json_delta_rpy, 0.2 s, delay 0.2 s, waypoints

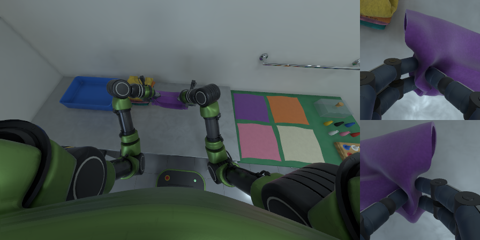R 516 -3 212, 43 -1 -90, -12 -99 -5, 7, tips 0 -21 145, 12 3 147, -12 4 146. L 526 202 213, 43 -4 -90, 19 -97 14, 5, tips 0 14 145, 12 -10 146, -12 -6 146. Base. Head 5 62. Camera 97 7 784, 47 4 -88, 9 -100 0

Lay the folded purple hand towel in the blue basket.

{"right": {"position": {"x": 10.3, "y": 24.8, "z": 17.6}, "rotation": {"roll": -0.6, "pitch": -2.1, "yaw": -1.7}, "grip": 0.01, "thumb": {"thumb_x": 0.0, "thumb_y": 19.4, "thumb_z": -7.6}, "index": {"index_x": 0.0, "index_y": -15.0, "index_z": -8.0}, "middle": {"middle_x": 0.0, "middle_y": -14.1, "middle_z": -7.2}}, "left": {"position": {"x": 16.4, "y": 27.1, "z": 17.4}, "rotation": {"roll": 0.0, "pitch": -1.7, "yaw": 0.4}, "grip": 0.00, "thumb": {"thumb_x": 0.0, "thumb_y": -18.9, "thumb_z": -8.8}, "index": {"index_x": 0.0, "index_y": 13.0, "index_z": -5.3}, "middle": {"middle_x": 0.0, "middle_y": 13.1, "middle_z": -5.7}}, "base": {"forward": 0.0, "left": -0.2, "turn_left": 0.0}, "head": {"pan": 0.5, "tilt": 0.1}}
